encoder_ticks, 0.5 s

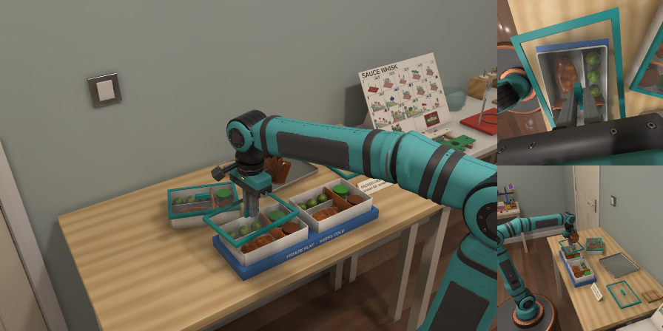R joints -17 -12 111 1 81 100, 509 138 128, 1 2 -100, 99 12 1, 11. Base. Camera -297 609 812, 74 -43 -51, -52 -85 -4
1858,1906,3312,2059,2965,3180,11,0,0,2048

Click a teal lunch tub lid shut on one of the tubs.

1890,1890,3335,2050,2964,3233,0,0,0,2048
